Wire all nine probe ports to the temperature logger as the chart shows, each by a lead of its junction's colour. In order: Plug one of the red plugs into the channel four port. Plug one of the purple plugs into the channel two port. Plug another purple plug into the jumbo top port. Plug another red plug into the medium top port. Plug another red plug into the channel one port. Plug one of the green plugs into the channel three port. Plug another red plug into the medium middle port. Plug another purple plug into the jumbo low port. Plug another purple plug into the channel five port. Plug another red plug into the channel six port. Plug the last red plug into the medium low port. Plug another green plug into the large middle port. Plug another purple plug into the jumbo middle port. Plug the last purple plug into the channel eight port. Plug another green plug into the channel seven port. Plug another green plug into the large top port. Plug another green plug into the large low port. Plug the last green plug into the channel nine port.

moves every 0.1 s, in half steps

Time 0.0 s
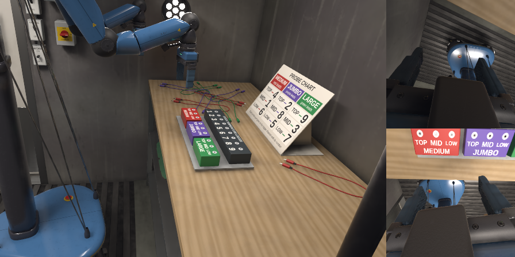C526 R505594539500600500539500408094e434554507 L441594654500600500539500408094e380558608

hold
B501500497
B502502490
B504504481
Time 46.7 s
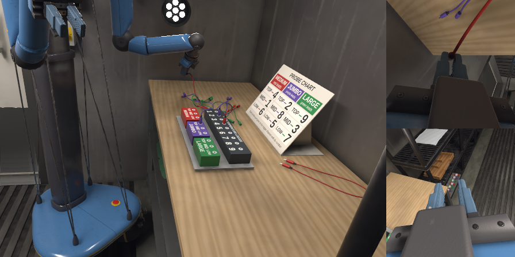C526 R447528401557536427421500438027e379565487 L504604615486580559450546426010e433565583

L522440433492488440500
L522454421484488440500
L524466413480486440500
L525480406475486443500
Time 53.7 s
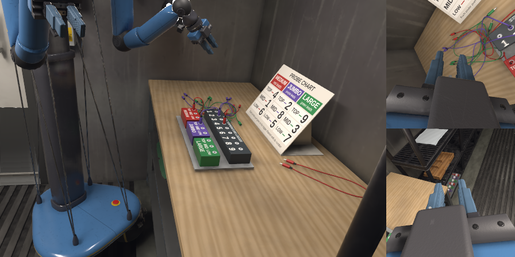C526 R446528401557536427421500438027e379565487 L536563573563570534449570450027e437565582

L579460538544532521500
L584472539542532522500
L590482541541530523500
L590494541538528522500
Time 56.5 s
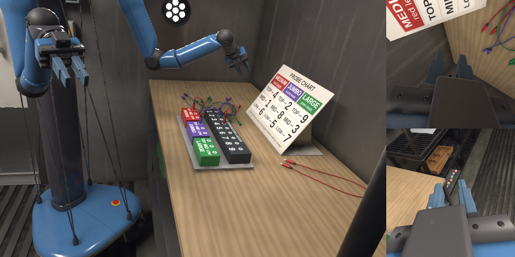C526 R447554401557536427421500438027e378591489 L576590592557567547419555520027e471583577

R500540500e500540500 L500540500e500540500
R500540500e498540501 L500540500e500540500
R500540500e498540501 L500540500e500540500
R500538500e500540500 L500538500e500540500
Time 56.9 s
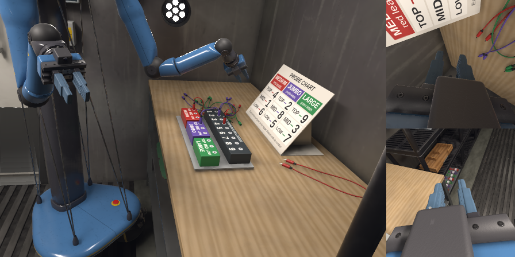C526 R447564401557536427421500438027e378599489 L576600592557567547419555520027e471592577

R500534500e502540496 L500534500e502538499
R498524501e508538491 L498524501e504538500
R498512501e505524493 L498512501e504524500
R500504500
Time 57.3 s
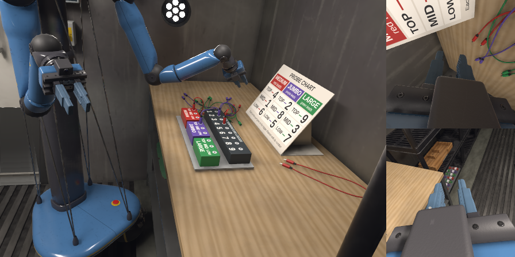C526 R447570401557536427421500438027e379607487 L576605592557567547419555520027e471599577

L500500500
hold
hold
hold
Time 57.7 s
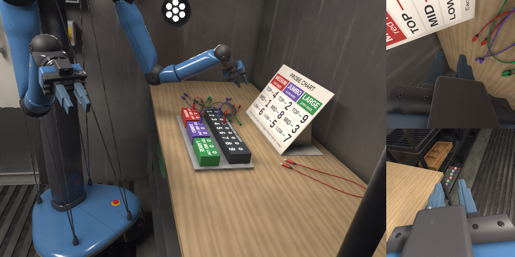C526 R447570401557536427421500438027e379607487 L576605592557567547419555520027e471599577

L501484502502500503500
L499470507506502506500
L500470521510504510500
L501484534515504514500
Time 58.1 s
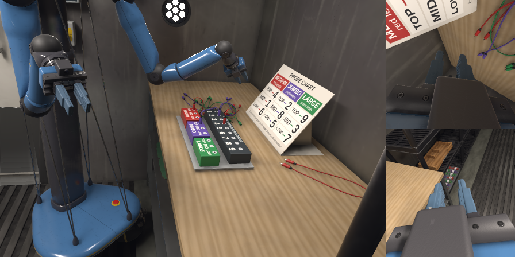C526 R447570401557536427421500438027e379607487 L576601594555568549417551523027e474598577

L501526534522506522500
L500568528527508528500
L498586522528510530500
L498586517527512531500
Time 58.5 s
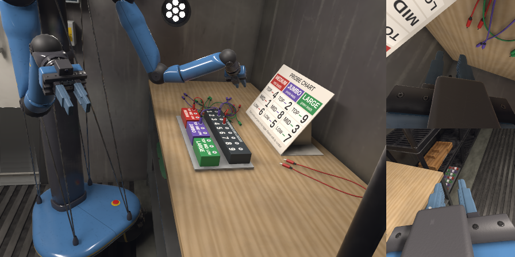C526 R447570401557536427421500438027e379607487 L577612601545567559411528536027e475597577

L500582516525512527500
L500572516520510523500
L500562516515508519500
L502552515510506513500
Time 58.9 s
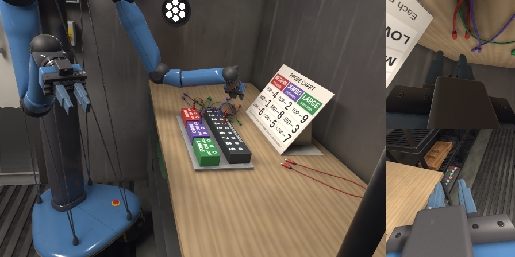C526 R447570401557536427421500438027e379607487 L577628604537565566411505545027e476597577

L502540515505504509500
L502528512502502503500
L501514506
hold
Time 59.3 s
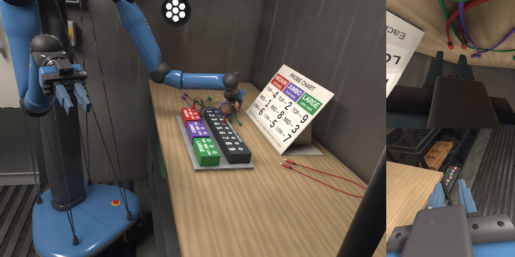C526 R447570401557536427421500438027e379607487 L577635607536564568412500547027e477597578

hold
hold
hold
L512508521
L522518543
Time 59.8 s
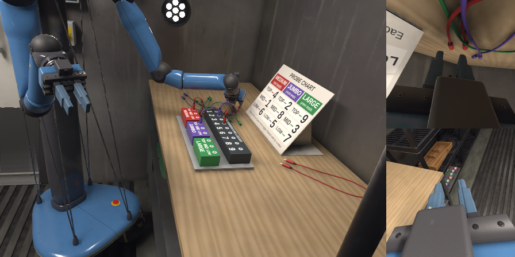C526 R446570401557536427421500438027e379607487 L579636610536564568412500547027e478596578

L524524546
L522526538
L516524528
L509522516
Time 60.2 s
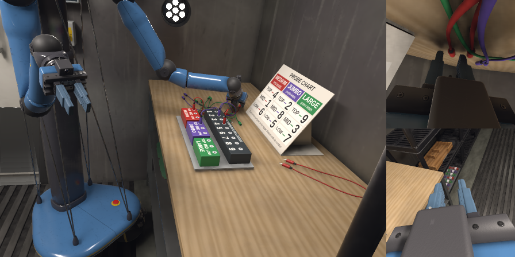C526 R447570401557536427421500438027e379607487 L583642618536565567412500547027e483593581

L504514507
L501506502
L498504501
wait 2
L500502500500500500474
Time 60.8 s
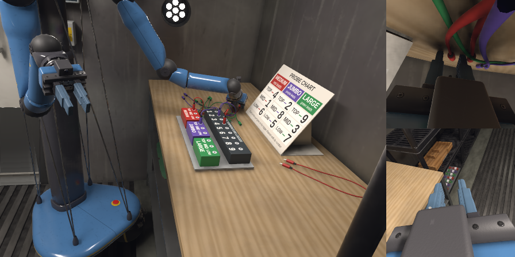C526 R447570401557536427421500438027e379607487 L583644618536564568412500547027e483593582

hold
hold
hold
hold
L501502502
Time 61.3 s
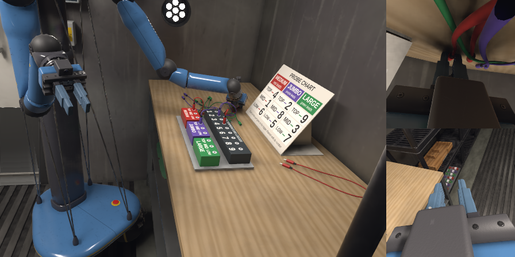C526 R446570401557536427421500438027e379607487 L583644618536564568412500547011e483593582

hold
hold
L500484500
L500464500
L499446498496496493500
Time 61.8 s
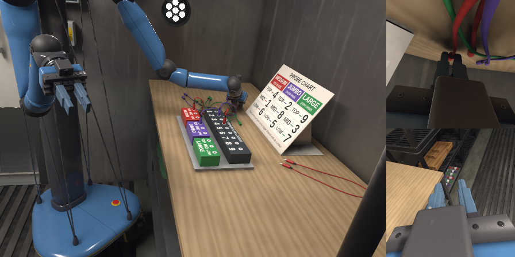C526 R447570401557536427421500438027e379607487 L583640618536564567412500547010e483594582

L497432495492490486500
L493422492487482477500
L490418487481474470500
L490416483475470464500
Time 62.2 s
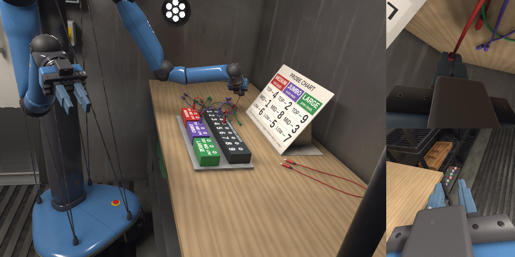C526 R447570401557536427421500438027e379607487 L582624616539565565408520535010e480595581

L488416479470468459500
L483422475469464458500
L478428469467462459500
L475434464465462458500
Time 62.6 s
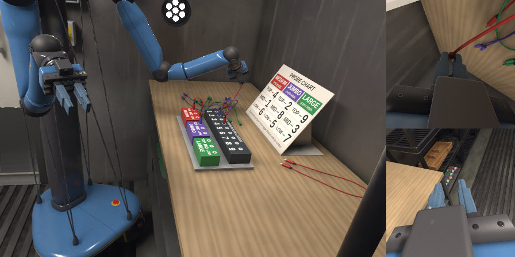C526 R447570401557536427421500438027e379607487 L578606610543567560415553502010e479596580

L472440458462462457500
L467448454463462459500
L463458447461460460500
L461468444458460462500
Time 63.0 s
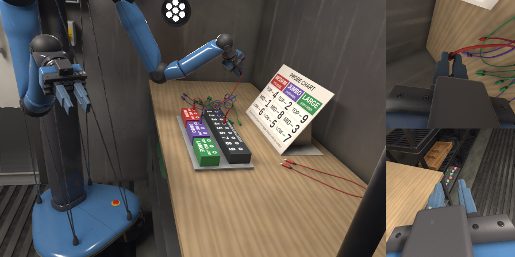C526 R447570401557536427421500438027e379607487 L571595600548569554441571462010e476597578

L459476440456460463500
L456484438457460465500
L455492436458460466500
L455500436457460469500
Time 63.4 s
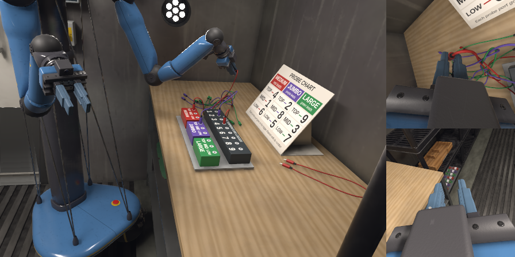C526 R447570401557536427421500438027e379607487 L563591589552571547472566430010e470599575

L454506434455462470500
L455512433455464473500
L454522434456464475500
L457536440457464476500
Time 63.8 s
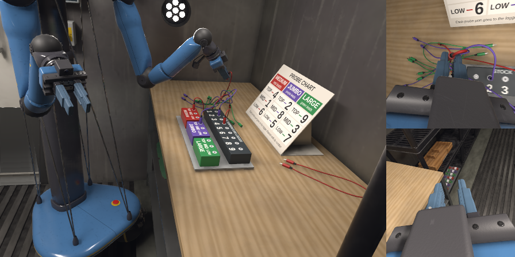C526 R447570401557536427421500438027e379607487 L552593574556574538508541409010e461603573

L462550446460468479500
L473564460465472483500
L482570476470476487500
L489568485476482490500
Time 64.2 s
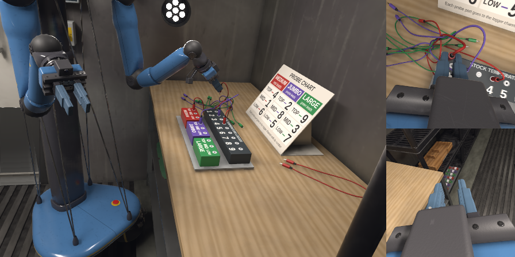C526 R446570401557536427421500438027e379607487 L545605564559575531534511407010e450606576

L495560491483488494500
L498548497
L497534499
L498518501
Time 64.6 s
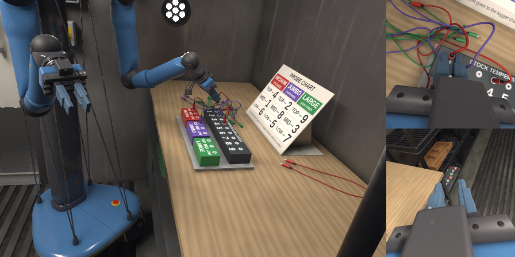C526 R447570401557536427421500438027e379607487 L544618562559576527542500409010e444607579

L500506500
hold
hold
L499508498
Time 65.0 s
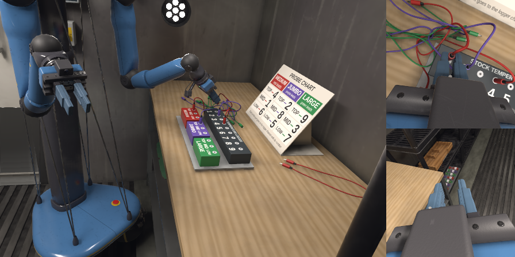C526 R447570401557536427421500438027e379607487 L544619562559576527541500409010e444607579

L499518498
L497520499
L498520501
L500518500
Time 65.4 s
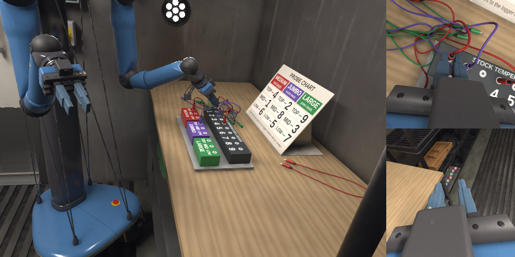C526 R447570401557536427421500438027e379607487 L544623562559576527541500409010e442607580

L500514500
L500512500
L500510500
hold
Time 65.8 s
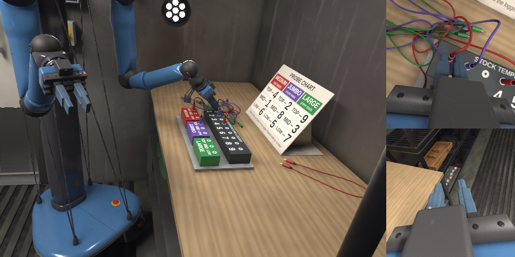C526 R447570401557536427421500438027e379607487 L544626562560575527541500409010e441607580

hold
hold
L500510500
L498518501
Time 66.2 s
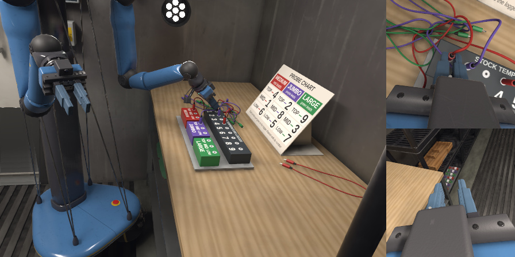C526 R446570401557536427421500438027e379607487 L544626562560575527541500409010e441607580

L497524502500500504500
L497528502500500509500
L498528504
L498524504500500509500
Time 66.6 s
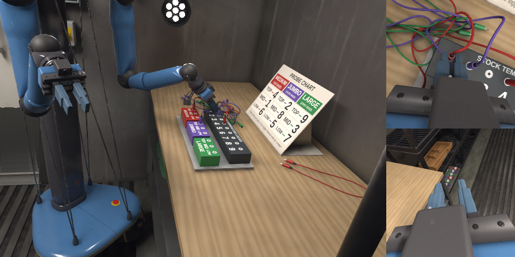C526 R446570401557536427421500438027e379607487 L544629562559576528541501409010e441607580

L497522502
L497520502
L498512501499500503500
L500504500497500499500
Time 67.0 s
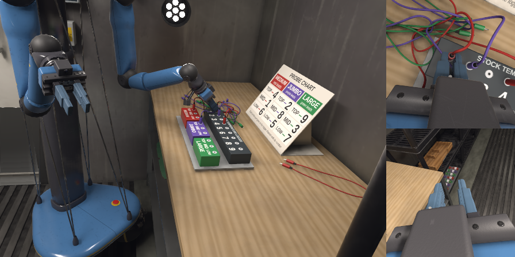C526 R446570401557536427421500438027e379607487 L544629562560575528541501409010e441607580

hold
L500502500
hold
hold
L500502500500500500516
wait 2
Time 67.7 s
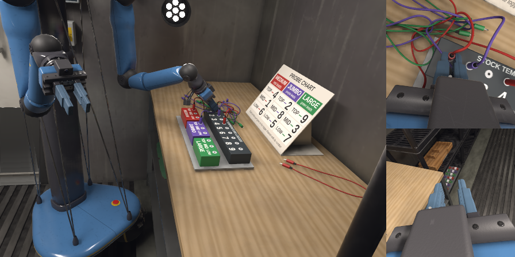C526 R446570401557536427421500438027e379607487 L544629562560575527542500409011e440607580

hold
hold
hold
L494492497
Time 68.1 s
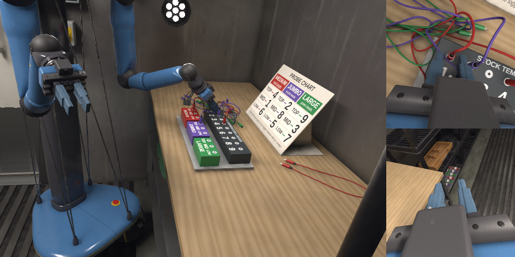C526 R446570401557536427421500438027e379607487 L543629562560575527541500409026e440607580

L481476490
L478458490
L484446493498498501500
L492438498490494506500
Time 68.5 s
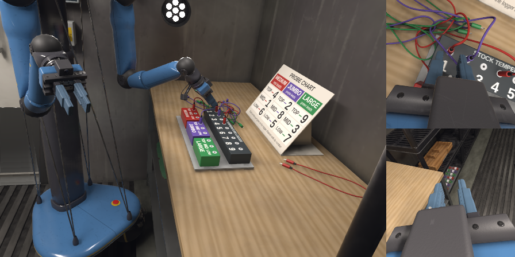C526 R447570401557536427421500438027e379607487 L540621560559576527542500409027e440607580

L497432502476488511500
L503430510467480514500
L511434519461476515500
L521448529453474511500
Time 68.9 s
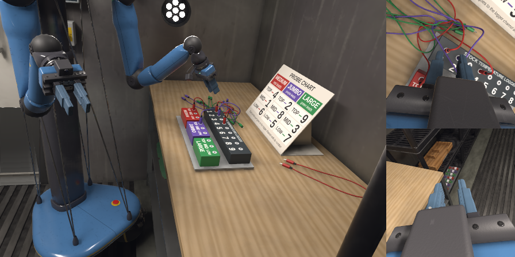C526 R447570401557536427421500438027e379607487 L540606562549586515554484417027e453605576

L530464541449472504500
L532480544449470504500
L532494544449468508500
L532506540448466513500
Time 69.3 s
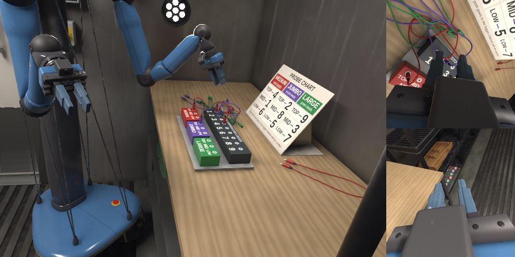C526 R446570401557536427421500438027e379607487 L547601571544589491572459443027e463603581

L530516536449466520500
L523528533450468526500
L519536529451470530500
L516542523453470531500
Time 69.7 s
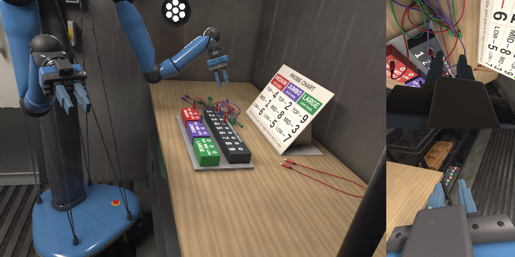C526 R447570401557536427421500438027e379607487 L552606578534589469588459476027e469600589

L513546515453470531500
L512550509453470527500
L513554506454468519500
L513558502454466517500
